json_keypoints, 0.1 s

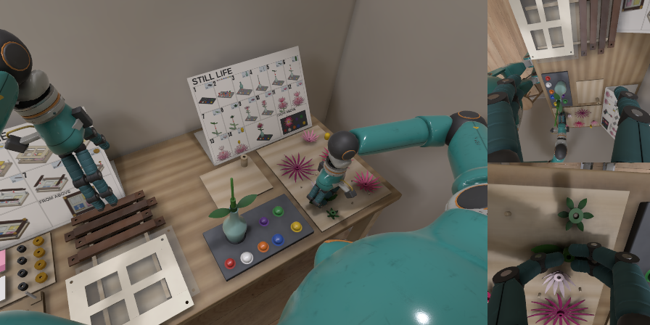R 366 -220 19, 1 1 -100, -9 100 1, 7, tips 0 -15 130, 12 8 132, -12 10 131. L 477 291 343, -4 -19 -98, 98 -18 -1, 126, tips 0 75 145, 12 -74 147, -12 -74 147. Base. Camera 47 227 750, 58 -32 -75, -49 -87 -1
{"right": {"points": [365.0, -220.8, 138.5, 366.8, -233.1, 18.4, 364.4, -206.6, 18.6], "thumb": [0.0, -14.9, 130.4], "index": [11.5, 8.1, 131.5], "middle": [-11.5, 9.6, 130.7]}, "left": {"points": [482.0, 313.2, 461.1, 549.1, 277.8, 342.8, 405.3, 303.8, 343.8], "thumb": [0.0, 75.1, 145.4], "index": [11.5, -74.1, 146.5], "middle": [-11.5, -74.1, 146.5]}, "base": [0.0, 0.0, 0.000]}

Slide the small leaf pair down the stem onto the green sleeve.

{"right": {"points": [365.1, -220.9, 138.1, 366.8, -231.2, 18.0, 364.7, -208.8, 18.2], "thumb": [0.0, -12.2, 127.7], "index": [11.5, 8.1, 130.1], "middle": [-11.5, 7.4, 129.5]}, "left": {"points": [482.3, 313.2, 461.1, 549.1, 277.7, 342.7, 405.4, 303.8, 343.9]}, "base": [0.0, 0.1, 0.000]}
